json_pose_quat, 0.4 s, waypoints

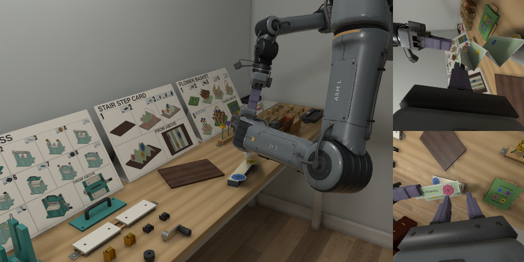R 451 -110 1036, 9 28 -96, 53 -82 -19, 37. L 421 6 1022, 53 -83 -19, 9 28 -96, 0. Base. Camera -124 979 1396, 57 -74 -35, -80 -60 -3
{"right": {"position": [0.451, -0.110, 1.036], "rotation": [0.124, -0.952, -0.269, -0.084], "gripper": 0.037}, "left": {"position": [0.421, 0.006, 1.022], "rotation": [0.247, -0.129, 0.760, -0.587], "gripper": 0.000}, "base": [0.000, 0.000, 0.000]}

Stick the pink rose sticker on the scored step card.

{"right": {"position": [0.475, -0.095, 1.086], "rotation": [0.327, -0.920, -0.215, -0.033], "gripper": 0.008}, "left": {"position": [0.458, 0.036, 1.081], "rotation": [0.161, -0.096, 0.748, -0.637]}}
